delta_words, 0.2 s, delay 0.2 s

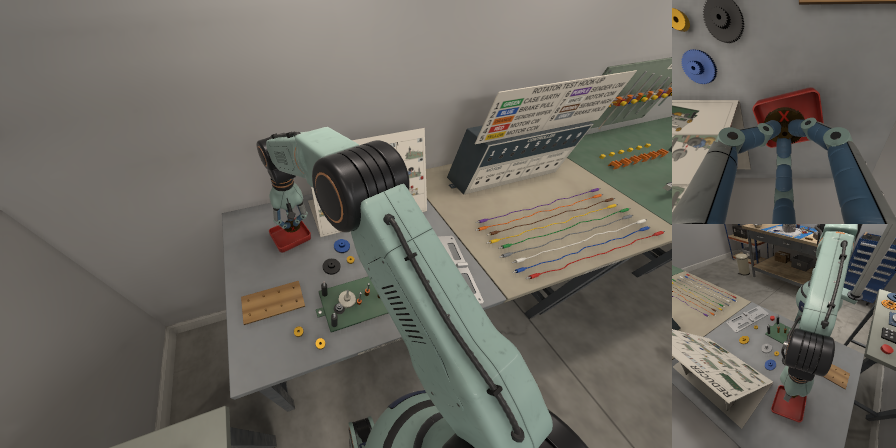R -140 606 535, 1 100 -1, -98 2 21, 11, tips 0 -13 146, 12 7 146, -11 6 147. Base. Camera 715, 0 76 65, 100 0 0

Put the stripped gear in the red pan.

R left 17 down 28 away 20 tipaway 0 close 11t500512494i485491490m516490489 B500500500
